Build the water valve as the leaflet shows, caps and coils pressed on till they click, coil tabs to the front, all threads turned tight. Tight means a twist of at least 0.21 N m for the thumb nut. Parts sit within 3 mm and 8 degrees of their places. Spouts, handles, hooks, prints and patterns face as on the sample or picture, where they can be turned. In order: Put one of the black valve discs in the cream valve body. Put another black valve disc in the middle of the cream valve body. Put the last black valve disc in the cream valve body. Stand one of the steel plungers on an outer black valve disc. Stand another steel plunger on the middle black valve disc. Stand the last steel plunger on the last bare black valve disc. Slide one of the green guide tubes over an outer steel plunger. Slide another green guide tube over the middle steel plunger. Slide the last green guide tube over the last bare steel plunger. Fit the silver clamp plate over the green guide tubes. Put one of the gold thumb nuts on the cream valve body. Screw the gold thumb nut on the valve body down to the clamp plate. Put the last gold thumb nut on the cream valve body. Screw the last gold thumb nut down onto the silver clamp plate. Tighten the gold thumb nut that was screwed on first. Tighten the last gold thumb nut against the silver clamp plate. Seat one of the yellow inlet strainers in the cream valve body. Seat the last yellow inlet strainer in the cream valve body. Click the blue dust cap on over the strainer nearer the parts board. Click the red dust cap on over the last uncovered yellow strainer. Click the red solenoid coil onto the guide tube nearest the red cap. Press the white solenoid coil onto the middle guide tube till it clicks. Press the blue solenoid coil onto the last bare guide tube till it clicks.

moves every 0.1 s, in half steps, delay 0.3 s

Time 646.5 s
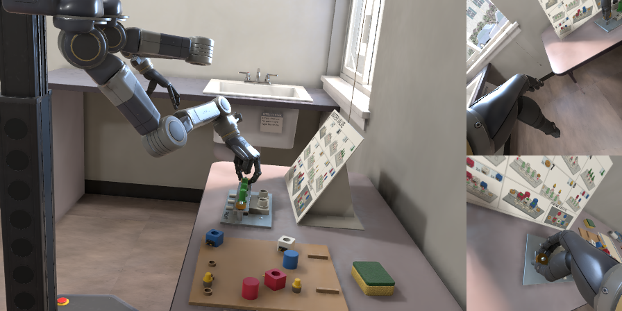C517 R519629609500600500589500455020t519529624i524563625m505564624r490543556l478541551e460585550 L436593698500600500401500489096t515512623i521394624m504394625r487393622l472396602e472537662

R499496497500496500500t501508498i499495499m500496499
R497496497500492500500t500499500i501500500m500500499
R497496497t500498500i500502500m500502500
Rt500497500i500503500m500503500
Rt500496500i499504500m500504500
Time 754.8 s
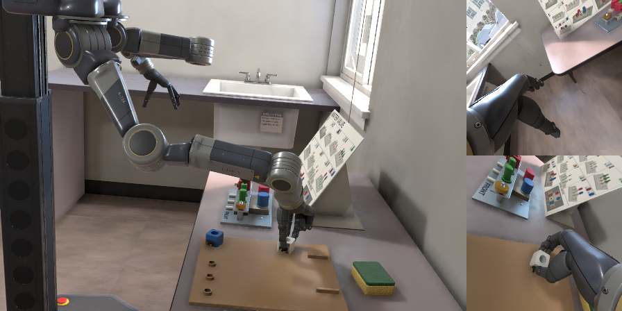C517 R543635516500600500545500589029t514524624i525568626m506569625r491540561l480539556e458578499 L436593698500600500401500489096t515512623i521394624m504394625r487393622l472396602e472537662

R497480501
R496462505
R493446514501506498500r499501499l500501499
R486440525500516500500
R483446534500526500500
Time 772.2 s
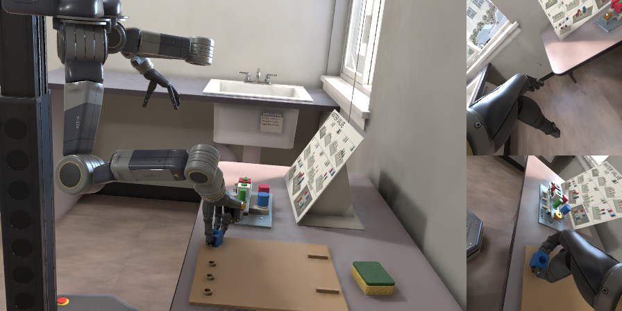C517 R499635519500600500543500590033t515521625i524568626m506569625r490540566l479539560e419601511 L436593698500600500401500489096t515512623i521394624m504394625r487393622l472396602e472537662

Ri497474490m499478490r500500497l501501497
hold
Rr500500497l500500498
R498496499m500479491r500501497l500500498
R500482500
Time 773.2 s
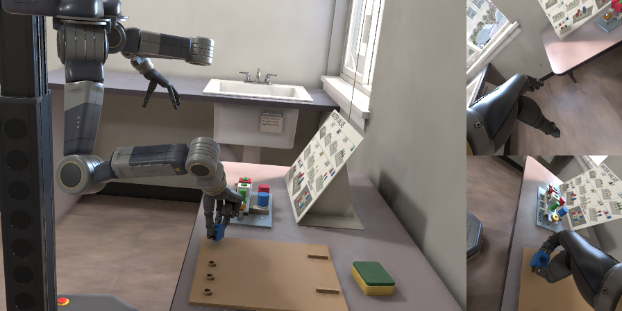C517 R499630519500600500544500590029t515524624i523568626m505568625r490541558l479540553e420600510 L436593698500600500401500489096t515512623i521394624m504394625r487393622l472396602e472537662

R513470533500536500500
R516474536500536500500
R518478543500536500500
R520482548500536500500
R522486551501536498500
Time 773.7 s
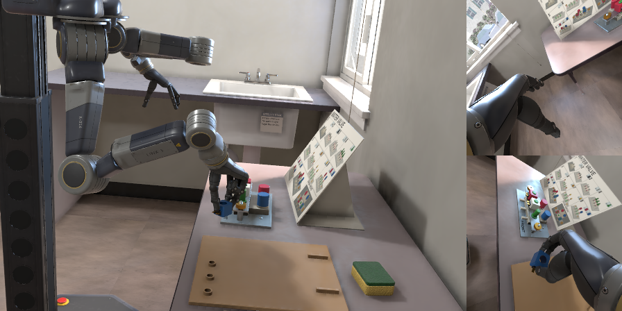C517 R503618527500600500566500575029t514524624i523568626m505568625r490542556l478541551e421600511 L436593698500600500401500489096t515512623i521394624m504394625r487393622l472396602e472537662

R523492558501538498500
R527496572500536500500
R529498583500536500500
R523498586500536500500
R515500585500536500500
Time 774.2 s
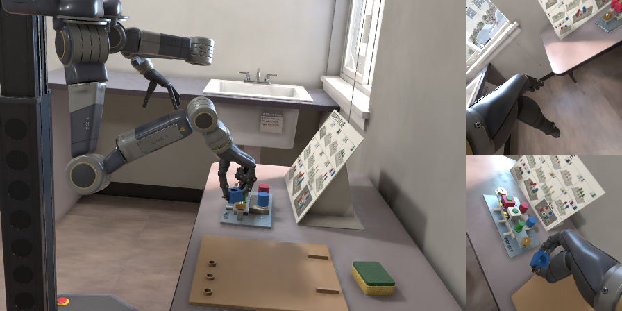C517 R510614542500600500588500548029t514524624i523568626m505568625r490543556l478542551e422602516 L436593698500600500401500489096t515512623i521394624m504394625r487393622l472396602e472537662

R511500574501538498500
R507500560501538498500
R504502542503534499500t504545479
R501504526503532499500e531490509
R499502515500524500500
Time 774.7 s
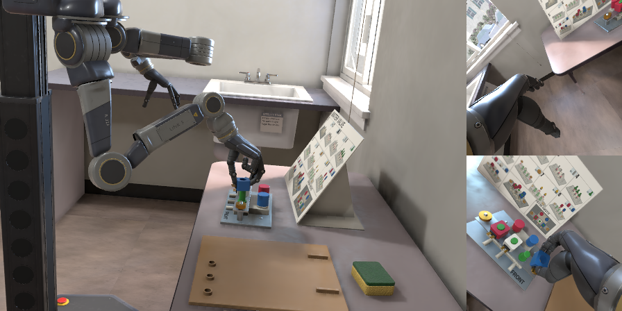C517 R515614564500600500599500515029t514524624i523568626m505568625r490543556l478542551e434600517 L436593699500600500401500489096t515512623i521394624m504394625r487393622l472396602e472537662

R500502506500516500500
hold
hold
hold
hold
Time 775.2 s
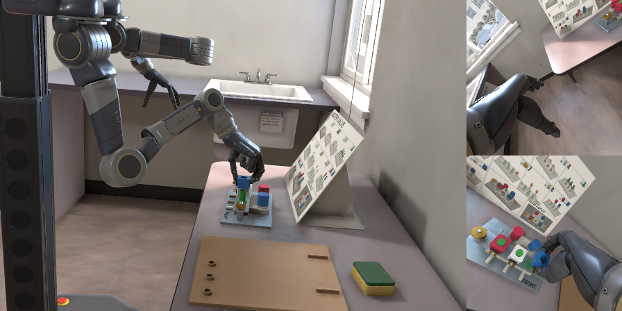C517 R516615570500600500600500492029t512524624i523568626m505569625r490543556l478542551e441598520 L436593699500600500401500489096t515512623i521394624m504394625r487393622l472396602e472537662

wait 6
R497500497
hold
hold
hold
R498498499t507545479
hold
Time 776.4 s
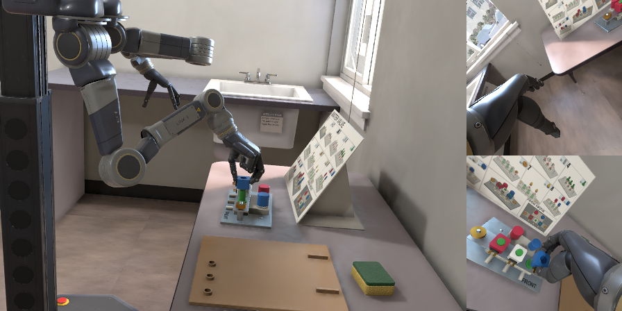C517 R516615570500600500600500493029t512524624i523568626m505569625r490543556l478542551e440598520 L436593699500600500401500489096t515512623i521394624m504394625r487393622l472396602e472537662

hold
R498500499500502500500
R499502502500504500500
R499506502500504500500
R498508499
R498508499
R498508499
R498510499
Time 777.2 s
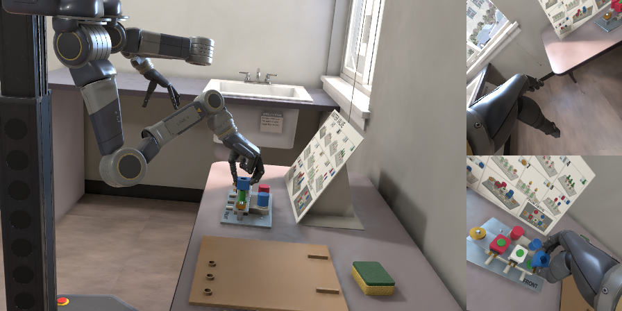C517 R516617570500600500600500490029t513524624i523568626m505569625r490543556l478542551e441598521 L436593699500600500401500489096t515512623i521394624m504394625r487393622l472396602e472537662

R499510497
R499508497
R498508499
R498510499
R498510499
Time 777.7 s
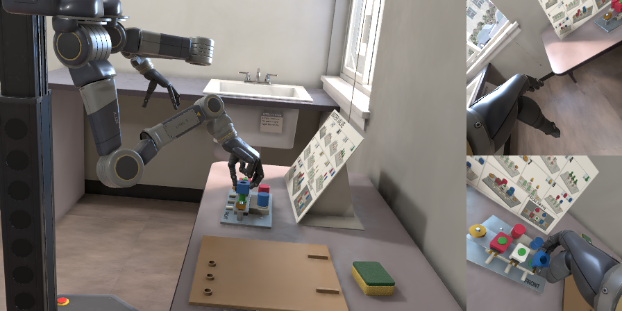C517 R516619570500600500600500490029t513524624i523568626m505569625r490543556l478542551e439599521 L436593699500600500401500489096t515512623i521394624m504394625r487393622l472396602e472537662

R498508499t508545478
R499508497
R499508497
R498508499
R498510499
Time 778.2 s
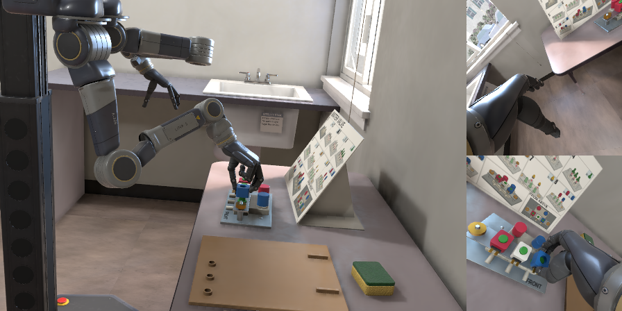C517 R516622571500600500600500490029t513524624i523568626m505569625r490543556l478542551e437599521 L436593699500600500401500489096t515512623i521394624m504394625r487393622l472396602e472537662

R498510499
R498506499
hold
hold
hold
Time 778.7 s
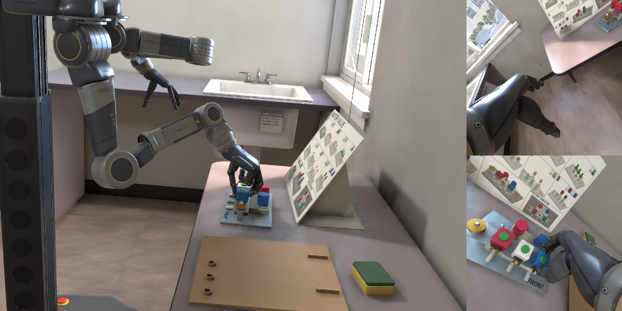C517 R516625570500600500600500490029t514524624i523568626m505569625r490543556l478542551e436600521 L436593698500600500401500489096t515512623i521394624m504394625r487393622l472396602e472537662

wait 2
R498498499500504500500
R498500499500506500500
R498504499
R498508499
R498516499
R498522499
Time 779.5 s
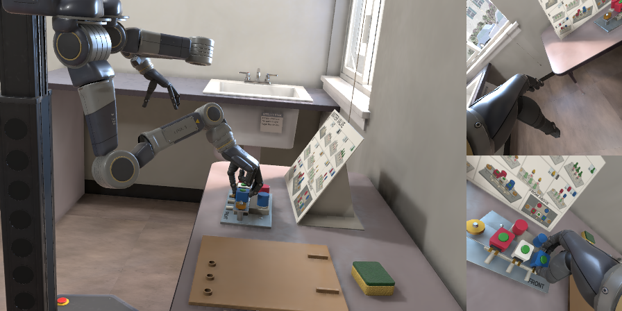C517 R516625570500600500599500488029t514524624i523568626m505568625r490543556l478542551e436600522 L436593699500600500401500489096t515512623i521394624m504394625r487393622l472396602e472537662

R498530499
R498536499
R498538499
hold
R498532499
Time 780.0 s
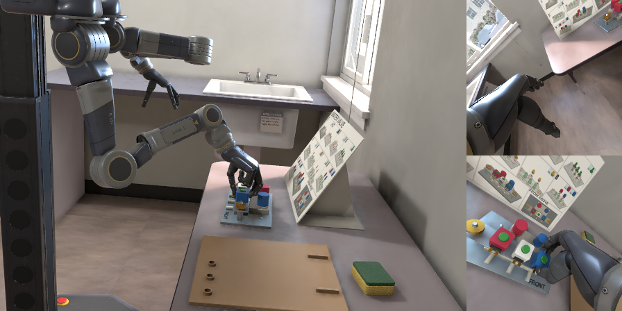C517 R516626570501600500599499488029t513523624i523567625m505568624r490543556l478542551e435600522 L436593699500600500401500489096t515512623i521394624m504394625r487393622l472396602e472537662

R498524499
R496516499
R496508499
R496500499
R496494500
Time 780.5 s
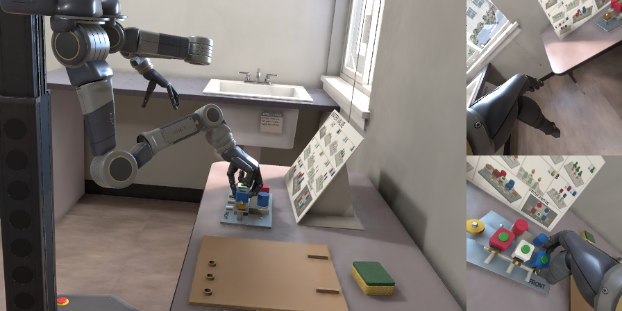C517 R516626570501600500599499488029t513523623i523567625m505568624r490543556l478542551e436600522 L436593699500600500401500489096t515512623i521394624m504394625r487393622l472396602e473537661

R496494500
hold
hold
hold
R498496499t505535487i498480494m500483493
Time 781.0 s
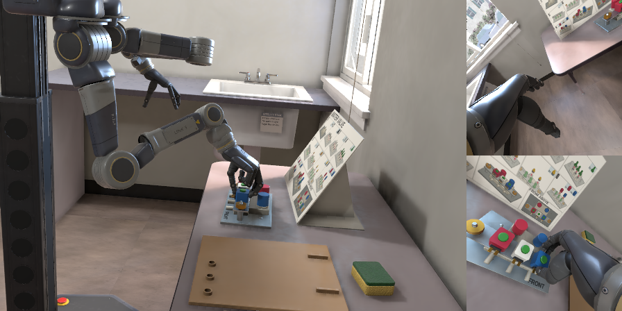C517 R516626570500600500599500487029t513524623i523567625m505568625r490543556l478542551e436600522 L437593698500600500401500489096t515512623i521394624m504394625r487393622l472396602e472537662

Rt501513497i500493498m500494498
Rt500499500i500501500m500501500
Rt500498500i500502500m500502500
Rt500497500i500503500m500503500
R498498499t500497500i500503500m500503500
Rt501495500i500506500m500506500r500499502l500499504
R498498499t502497500i500504500m501503500r500498506l500499503
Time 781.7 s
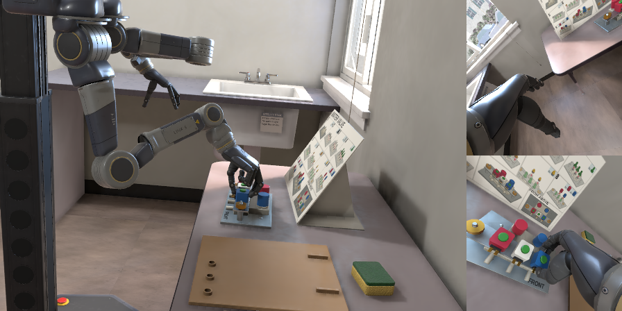C517 R516625570500600500599500488034t513521624i523570626m505571625r490543556l478542551e436600522 L436593699500600500401500489096t515512623i521394624m504394625r487393622l472396602e472537662

R498482499t502499501r500500505l501498505
R499460497t501501501i501500500r500500503l500500503
R495436490r500500502l500501503e531486490
R493418478t500497500i500504500m500504500r500500502l500500502e535484485
R485424456t500488500i500513500m500513500r500500502e516492485
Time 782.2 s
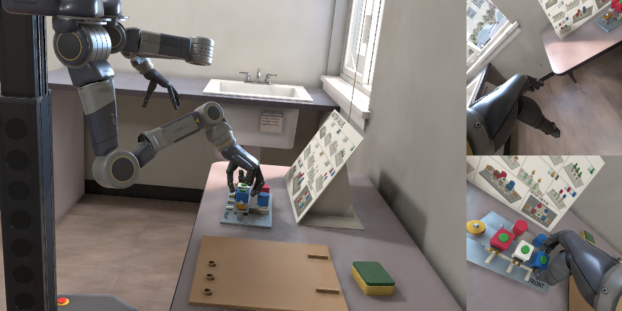C517 R516624571500600500599500488044t515517624i523576626m506576625r490541561l478540554e437600522 L436593699500600500401500489096t515512623i521394624m504394625r487393622l472396602e472537662

R479442437t500481500i500520500m500520500r500500502e492500482
R481462442t500484500l501500501e484504486
R487478461r500500501l501500501e488502491
R492490480r500499501e496502494
Rl500499501
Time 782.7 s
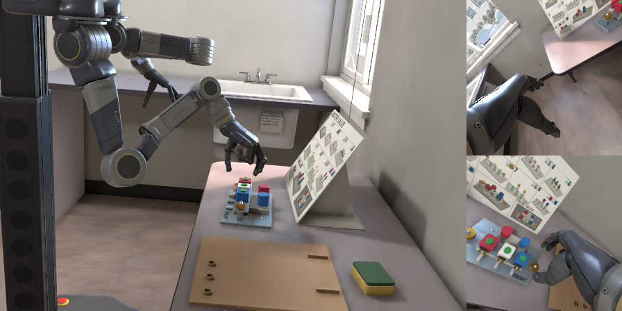C517 R513605562500600500599500488067t515507625i524588626m506588626r490541564l478540558e441597518 L436593699500600500401500489096t515512623i521394624m504394625r487393622l472396602e472537662

Rr500499501
hold
hold
hold
hold
